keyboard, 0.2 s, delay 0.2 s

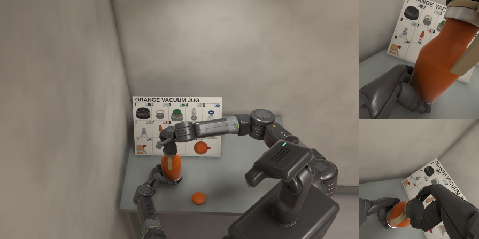R -87 1191 910, 0 100 0, -54 0 84, 51, tips 14 12 124, 24 78 126, 7 78 126, -10 41 56, -22 41 51. L -95 1394 902, 73 59 35, 43 0 -90, 85, tips 15 2 125, 23 -98 126, 6 -97 126, -10 -43 56, -22 -42 51. Base. Camera 1418, -3 74 67, 100 4 0

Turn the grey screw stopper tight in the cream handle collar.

R> d1 q20 z14 thumb 1 -3 0 index 0 5 0 middle 0 5 0 ring 0 -2 4 little 1 -2 5 L> x15
